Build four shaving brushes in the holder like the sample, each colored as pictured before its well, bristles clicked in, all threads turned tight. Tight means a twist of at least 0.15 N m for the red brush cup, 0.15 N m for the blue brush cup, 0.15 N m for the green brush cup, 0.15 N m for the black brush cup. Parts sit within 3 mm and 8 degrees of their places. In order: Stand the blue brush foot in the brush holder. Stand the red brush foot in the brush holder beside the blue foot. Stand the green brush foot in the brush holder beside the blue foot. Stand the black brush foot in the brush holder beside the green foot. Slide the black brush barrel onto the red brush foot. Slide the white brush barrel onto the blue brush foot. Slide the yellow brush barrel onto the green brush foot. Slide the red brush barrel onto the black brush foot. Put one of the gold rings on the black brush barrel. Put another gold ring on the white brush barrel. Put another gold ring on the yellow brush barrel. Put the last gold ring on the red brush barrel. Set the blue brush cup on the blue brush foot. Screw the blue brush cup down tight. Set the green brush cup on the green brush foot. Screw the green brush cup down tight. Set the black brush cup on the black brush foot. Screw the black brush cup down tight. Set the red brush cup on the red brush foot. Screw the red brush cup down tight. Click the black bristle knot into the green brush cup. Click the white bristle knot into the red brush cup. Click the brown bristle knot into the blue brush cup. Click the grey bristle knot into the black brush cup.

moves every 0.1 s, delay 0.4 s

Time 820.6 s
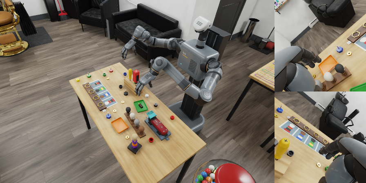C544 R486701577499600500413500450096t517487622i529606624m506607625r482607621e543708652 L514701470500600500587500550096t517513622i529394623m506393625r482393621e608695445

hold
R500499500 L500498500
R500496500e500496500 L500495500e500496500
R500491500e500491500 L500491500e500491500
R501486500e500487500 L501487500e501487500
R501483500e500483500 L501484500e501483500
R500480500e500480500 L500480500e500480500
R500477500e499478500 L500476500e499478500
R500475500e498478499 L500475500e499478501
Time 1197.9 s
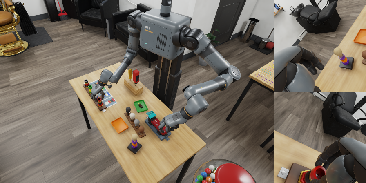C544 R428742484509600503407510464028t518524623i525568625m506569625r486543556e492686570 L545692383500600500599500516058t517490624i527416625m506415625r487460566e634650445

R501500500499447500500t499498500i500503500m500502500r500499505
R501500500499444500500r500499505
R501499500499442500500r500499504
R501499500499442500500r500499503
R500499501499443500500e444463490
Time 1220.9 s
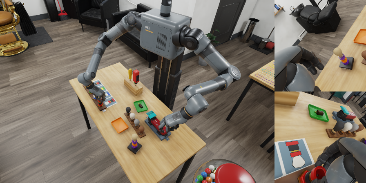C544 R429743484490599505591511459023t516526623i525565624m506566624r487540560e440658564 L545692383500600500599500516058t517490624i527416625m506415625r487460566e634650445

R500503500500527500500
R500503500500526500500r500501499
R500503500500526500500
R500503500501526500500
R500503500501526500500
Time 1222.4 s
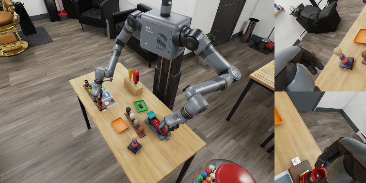C544 R428743484505600508456510411023t513526623i525564624m506567624r487542557e467674584 L546692383500600500599500516058t517490624i527416625m506415625r487460566e634650445

R500502501501515500500
R500502502500507500500
Rt512547475
hold
Rt508537484i498482493m500480491
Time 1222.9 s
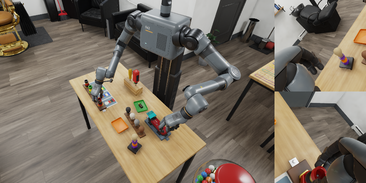C544 R428743484506600508447510415023t514526623i525565624m506566624r486543557e471677583 L545692383500600500599500516058t517490624i527416625m506415625r487460566e634650445

R500501501501499500500t501513497i499494498m500493498
R500499501501498500500t498499500i500501500m500501500
Rt498499500i500501500m500501500
Rt499499500i500502500m500502500
R500500500501499499500t500499499i500502500m500502500
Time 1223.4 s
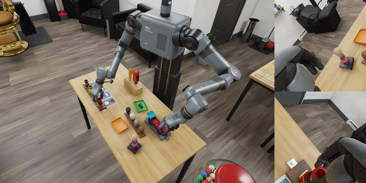C544 R428743484506600507440509421023t517526623i525564624m506567624r486543557e473678582 L545692383500600500599500516058t517490624i527416625m506415625r487460566e634650445

R501500500500496499500t500495499i501506500m500505500r500499501
R501500500500480500500t501491500i501511500m500510500r500499505
R501500500500462500500t501494500i501509500m500507500
R500499500499452500500t501498501i500504500m500502500r500499505
R500500501499450500500r500499505
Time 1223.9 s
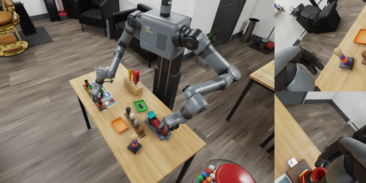C544 R428743484506599508442510419029t516523623i525567624m506570625r486543557e472677583 L545692383500600500599500516058t517490624i527416625m506415625r487460566e634650445

R500500501499449500500t500502500r500499504e456466483
R500499500499452500500t500501500r500499503
R501498499499469500500
R500498500
R500499501500498499500r500500501
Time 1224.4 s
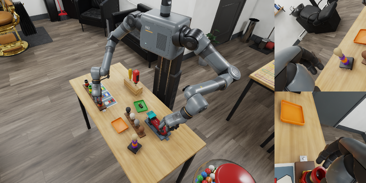C544 R429743484501599510495510401044t517516623i526576624m506577625r487541562e451663584 L545692383500600500599500516058t517490624i527416625m506415625r487460566e634650445

hold
R500500500
hold
hold
R501500499
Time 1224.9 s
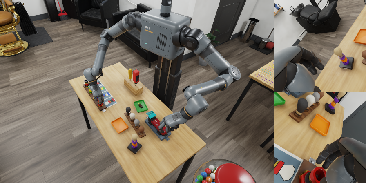C544 R429743484495600508548510413042t517517623i526576624m506576625r487540566e443657577 L545692383500600500599500516058t517490624i527416625m506415625r487460566e634650445

hold
hold
hold
R499500500500501500500t500505500i500496500m500495500
R499500500500503500500
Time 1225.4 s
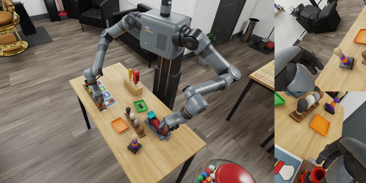C544 R429743484495600509548510413042t517517623i526576624m506576625r487540567e443657577 L545692383500600500599500516058t517490624i527416625m506415625r487460566e634650445

Ri500496500m500495500
R500500500t500504500i500496500m500495500
R500500500500501500500t500504500i500496500m500495500
Rt500504500i500496500m500495500
Rt500499500i500496500m500495500
Ri500496500m500500499
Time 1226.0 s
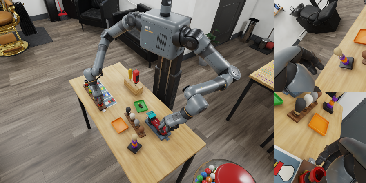C544 R429743484496600509546510412034t517521624i526572624m506571625r487540567e443657577 L545692383500600500599500516058t517490624i527416625m506415625r487460566e634650445

R500500500500501500500i500496500m500501499
R500501500500502500500t500503499i500501500m500498499
R500502500500505500500t502521495i499493498m500489497r500500498
R500503500500510500500t503533489i499486495m500484494r500500497
R500502500500514500500t504535487i499483494m500483493
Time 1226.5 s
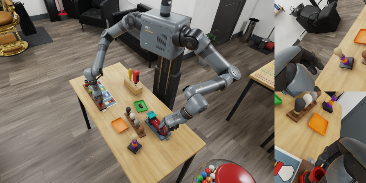C544 R429743484496600509545510411029t517521624i525567624m506566625r487540567e443657577 L545692383500600500599500516058t517490624i527416625m506415625r487460566e634650445

R500502500500515500500t505539484i499482493m500481491r500500497
R500502500500510500500t507543481i498480492m500478490r500500497
Rt510546477i498478491m500476488r500500497
Rt511548475i498478491m500475487r500500497
Rt512548475r500500497
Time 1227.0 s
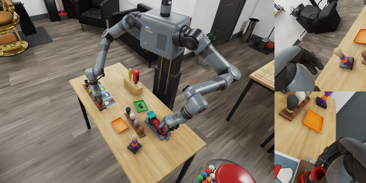C544 R429743484497600509532509406024t515524623i525565624m506565624r487540564e445658579 L545692383500600500599500516058t517490624i527416625m506415625r487460566e634650445

R499501500501502500500
R499501500501510500500r500501498
R499501500501518500500
R499501500500521500500
R499501500500522500500t513548475m500474487r500501499
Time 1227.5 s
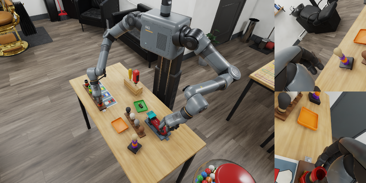C544 R429743484498600509524509403023t513525623i525564623m506565624r487540560e446659581 L545692383500600500599500516058t517490624i527416625m506415625r487460566e634650445

R499501501501523500500
R499501501501521500500
R499501501500514500500t515548474r500501499
hold
hold
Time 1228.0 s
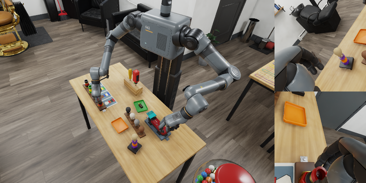C544 R429743483501600509496510401023t511525623i525563623m506566624r487542558e453664584 L546692383500600500599500516058t517490624i527416625m506415625r487460566e634650445

R500501501501501500500t512538485i499483494m500479491
Rt504514497i499494498m500492497
R500502501501500500500t499499500i500501500m500501500
Rt500499500
Rt501499500i500502500m500501500
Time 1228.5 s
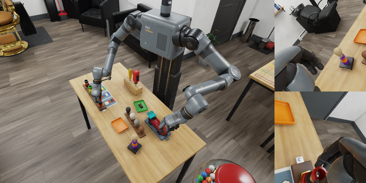C544 R429743483503600509476509403023t512525623i525564624m506566624r486543556e458668585 L546692383500600500599500516058t517490624i527416625m506415625r487460566e634650445

R500498500500499500500t501499500i500502500m500502500
R500487500500497500500t502495500i501506500m500505500r500499502
R501472499499493500500t504490500i501514501m500512500r500498506
R505460497499483500500t504487500i502517501m500515500r500497507
R512455495499474500500m500511500r500498506
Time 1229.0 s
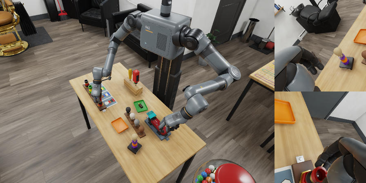C544 R429743484502599510477510403028t511522623i525566624m506568625r486543556e458668585 L545692383500600500599500516058t517490624i527416625m506415625r487460566e634650445

R522460491498469500500t502495501i500505500m500505500r500500505
R533467486498467499500t501499501r500500503
R541479483499468498500
R545490482499468498500r500500501 L501500500
R548496481498468498500 L500500500
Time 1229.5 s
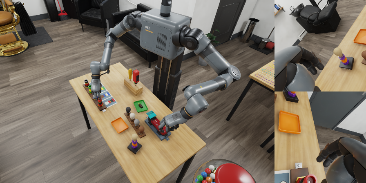C544 R430730483500600509495509401054t515512623i527582625m506582625r487540562e449658587 L545692383500600500599500516058t517490624i527416625m506415625r487460566e634650445

R548499481498468498500
R547500481498468498500
R547501481499468498500
R547504481499468498500
R544511482499468498500
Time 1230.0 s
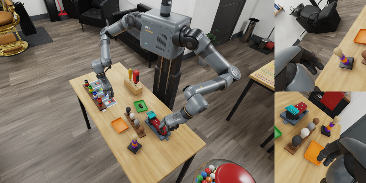C544 R453718474497600505557506418059t516509624i527584625m506584625r487540566e441654578 L545692383500600500599500516058t517490624i527416625m506415625r487460566e634650445

R537523485499469498500
R528533489499470498500
R516534494499475498500
R506528498499481499500
R501516500500489500500
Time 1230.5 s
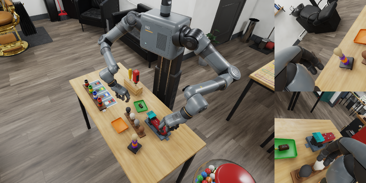C544 R478721464498600502594502466059t516509624i527584625m506584625r487540567e441660555 L545692383500600500599500516058t517490624i527416625m506415625r487460566e634650445

R500505500500496500500
R500500500
hold
hold
hold
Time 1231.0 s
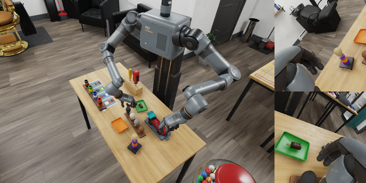C544 R486736461500600501600500506059t516509624i527584625m506584625r487540567e446664539 L545692383500600500599500516058t517490624i527416625m506415625r487460566e634650445

R499504501t501503500i500495500m500495500
R499509502499500500500
R500515502
R500518501t500500499i500499500m500499500
R500516501t500508499i500496499m500496499r500500499
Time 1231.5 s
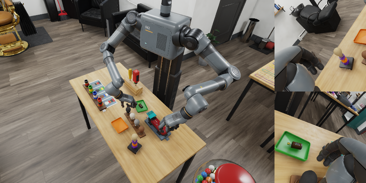C544 R486736461500600501600500507059t516509624i527584625m506584625r487540567e446664539 L545692383500600500599500516058t517490624i527416625m506415625r487460566e634650445

R499512501t500501500i500500499m500500499r500500501
R500506500t500501500i500501500m500501500r500500501
Rr500500501
hold
Rr500500499
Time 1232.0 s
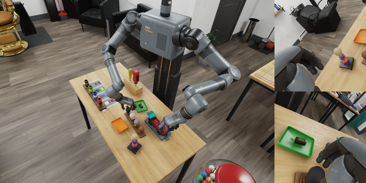C544 R486744461500600500600500507046t517515623i526578624m506578624r487540566e448666538 L545692383500600500599500516058t517490624i527416625m506415625r487460566e634650445

hold
hold
hold
R499500501
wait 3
R501500500500499500500t500505500i500495500m500495500
R502500500
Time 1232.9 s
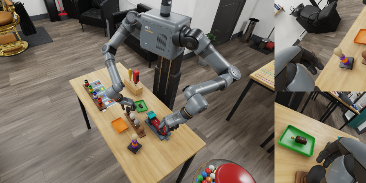C544 R486745461500600500600500507049t517514623i527580625m506580625r487540566e449667538 L545692383500600500599500516058t517490624i527416625m506415625r487460566e634650445

Ri500495500m500495500
Rt500504500i500495500m500495500
Ri500495500m500495500
R500499500500501500500t500504500i500495500m500495500
Rt500499500i500495500m500495500
Rt500507499i500496499m500496499
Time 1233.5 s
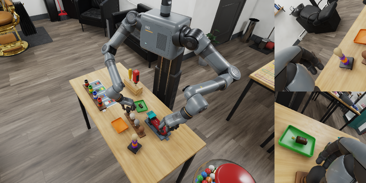C544 R486745461500600500600500508040t517518623i526575625m506575625r487540566e449667538 L545692383500600500599500516058t517490624i527416625m506415625r487460566e634650445

Rt502527493i499488497m500489496r500500498
Rt505544483i498481494m500482492r500500497
Rt506547478i498478492m500479490r500500497
Rt506547478i498475491m500476489r500500497
Rm500475489r500500497
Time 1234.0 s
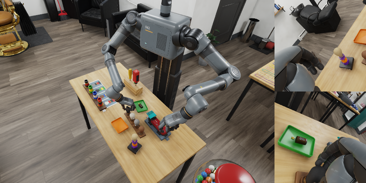C544 R486744461500600500600500507034t517519624i526570625m506570625r487540566e449667538 L545692383500600500599500516058t517490624i527416625m506415625r487460566e634650445

R500498500r500500497
R500486500r500500497
R497473502
R486465510t508546478r500501497
R474464520
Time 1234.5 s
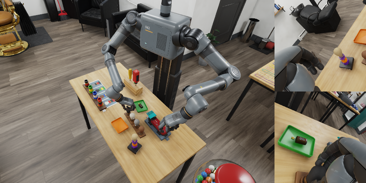C544 R486744461500600500600500507029t516523623i526569624m506569625r487540562e449667538 L545692383500600500599500516058t517490624i527416625m506415625r487460566e634650445

R463472528
R457484533r500501499
R453491535
R453494534
R453495535
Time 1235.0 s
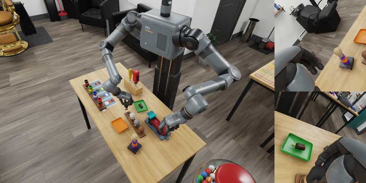C544 R480730465499600499600501507029t516523623i526569624m506569625r487541558e442662545 L545692383500600500599500516058t517490624i527416625m506415625r487460566e634650445

R453496535
R453496535
R453496535
R453496535
R452496535
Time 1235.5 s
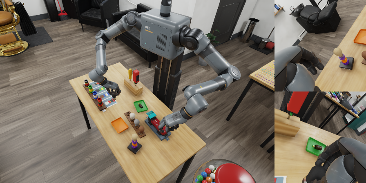C544 R455725484500600499600500507029t517523623i526569624m506569625r487542557e435652563 L545692383500600500599500516058t517490624i527416625m506415625r487460566e634650445

R453496535
R453496535e496485508
R454497534
R456499532
R466504524
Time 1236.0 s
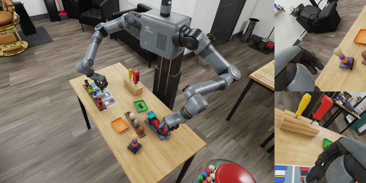C544 R430722503500600500600500507029t517523623i526569624m506569625r487542557e433643574 L545692383500600500599500516058t517490624i527416625m506415625r487460566e634650445

R478508516
R489507508
hold
hold
L501500500
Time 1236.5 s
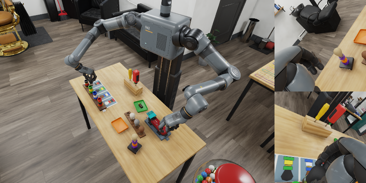C544 R406722520501600500600499507029t517523623i526569624m506569625r487542557e432639577 L545692383500600500599500516058t517490624i527416625m506415625r487460566e634650445

hold
R500502500
R499503499499500501500
R499504499
R500504499
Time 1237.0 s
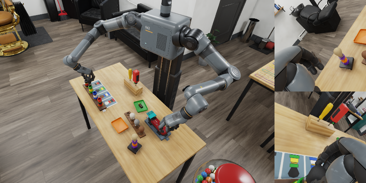C544 R404723522501600500600499507029t517523623i526569624m506569625r487542557e432639576 L545692383500600500599500516058t517490624i527416625m506415625r487460566e634650445

R500505499
R500505500
R500505500
R500505500
R500504500
